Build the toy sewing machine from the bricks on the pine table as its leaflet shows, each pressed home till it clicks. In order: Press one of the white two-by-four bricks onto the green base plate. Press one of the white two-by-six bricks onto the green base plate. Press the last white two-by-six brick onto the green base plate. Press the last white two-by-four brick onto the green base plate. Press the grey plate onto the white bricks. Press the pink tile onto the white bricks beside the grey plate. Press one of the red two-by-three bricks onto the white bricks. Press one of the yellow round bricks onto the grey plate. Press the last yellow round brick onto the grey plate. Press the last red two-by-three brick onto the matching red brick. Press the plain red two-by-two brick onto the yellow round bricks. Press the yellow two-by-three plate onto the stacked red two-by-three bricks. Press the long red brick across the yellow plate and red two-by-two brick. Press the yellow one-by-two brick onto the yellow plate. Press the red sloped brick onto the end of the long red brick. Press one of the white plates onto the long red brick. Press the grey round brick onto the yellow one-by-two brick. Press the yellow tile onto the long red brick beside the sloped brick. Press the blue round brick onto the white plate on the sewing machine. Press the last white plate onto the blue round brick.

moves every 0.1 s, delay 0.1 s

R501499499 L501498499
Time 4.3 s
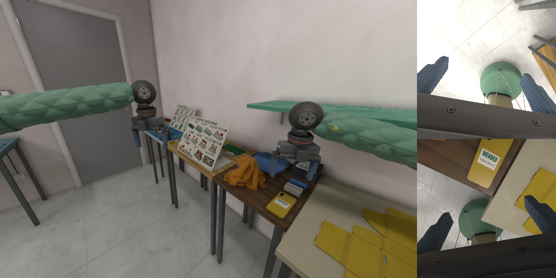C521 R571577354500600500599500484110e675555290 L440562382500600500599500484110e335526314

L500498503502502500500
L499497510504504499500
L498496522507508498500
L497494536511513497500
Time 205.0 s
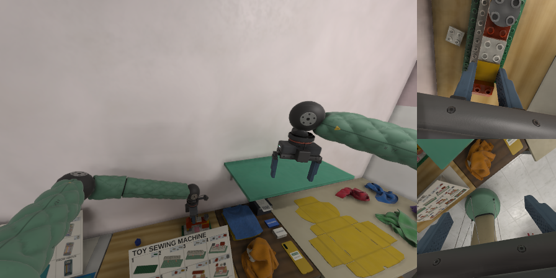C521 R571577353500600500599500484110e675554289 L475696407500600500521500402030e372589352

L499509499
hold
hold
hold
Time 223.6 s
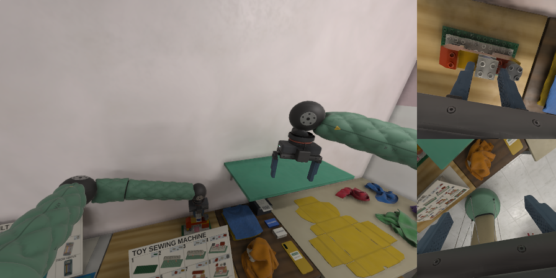C521 R571577353500600500599500484110e675554289 L483687408496598517598500521036e373594352

L494475479497500499540e492489498
L492468471497500499540e487487495
L491467468496500499540e485489493
L491470471496500499537e488490494
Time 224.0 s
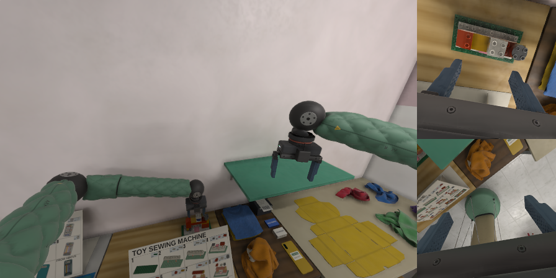C521 R571577353500600500599500484110e674554289 L480676399497599513598500521076e368588350

L494478479496500500500
L497486486
L498494493499500500500
hold
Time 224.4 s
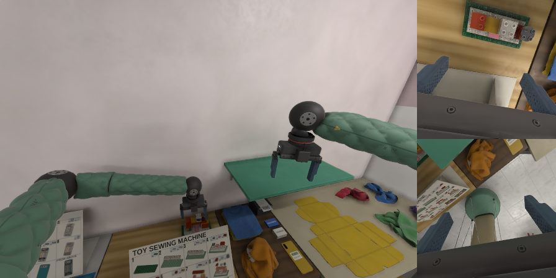C521 R571577353500600500599500484110e675554289 L478668391498600509598500521109e363584347

L500499499
hold
hold
hold
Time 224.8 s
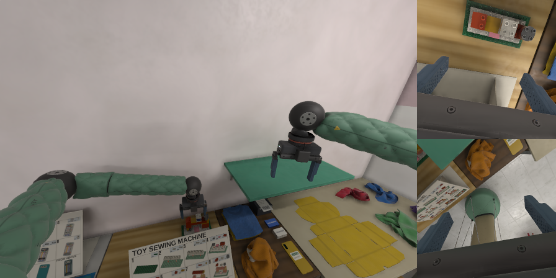C521 R571577353500600500599500484110e675554289 L478668391498600509598500521109e362584347

hold
hold
hold
hold
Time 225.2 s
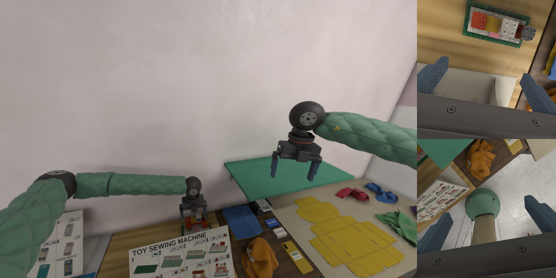C521 R571577353500600500599500484110e675554289 L478668391498600509598500521109e362584347

hold
hold
hold
hold
